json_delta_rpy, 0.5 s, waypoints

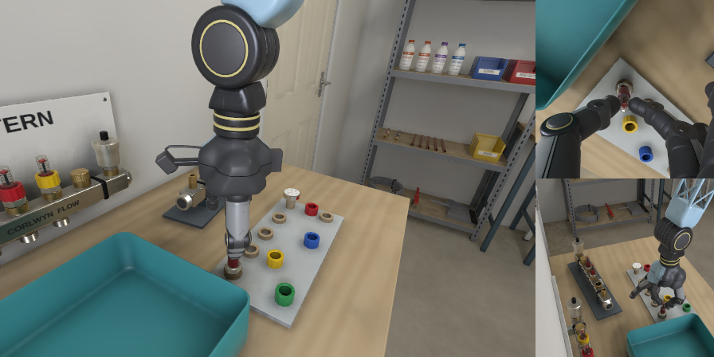R 624 114 83, 0 0 -100, 74 -68 0, 9, tips 0 -18 175, 30 106 170, 0 15 178, -30 107 170. Camera 383 385 378, 50 -74 -45, -80 -59 7

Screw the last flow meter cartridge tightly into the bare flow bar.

{"arm": {"position": {"x": 11.1, "y": -6.7, "z": 29.9}, "rotation": {"roll": 0.0, "pitch": 0.0, "yaw": 15.6}, "grip": 0.00, "thumb": {"thumb_x": 0.0, "thumb_y": 11.4, "thumb_z": -3.9}, "index": {"index_x": 0.0, "index_y": -10.3, "index_z": 5.5}, "middle": {"middle_x": 0.0, "middle_y": -16.5, "middle_z": -7.2}, "ring": {"ring_x": 0.0, "ring_y": -11.4, "ring_z": 5.6}}}
